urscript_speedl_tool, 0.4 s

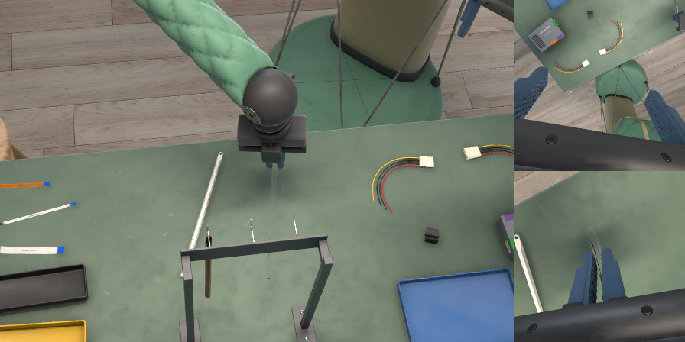R 104 1257 679, 12 99 2, 99 -12 -6, 8. L 375 854 635, 0 100 0, -83 0 56, 110. Camera 1321, 5 89 46, 100 -6 0

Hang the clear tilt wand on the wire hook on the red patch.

speedl(in_tool([-0.003, 0.019, -0.082, -0.48, 0.07, 0.54]), a=5) # right
rq_move(255) # right
speedl(in_tool([0.001, 0.001, 0.000, 0.00, 0.00, 0.00]), a=5) # left
rq_move(0) # left
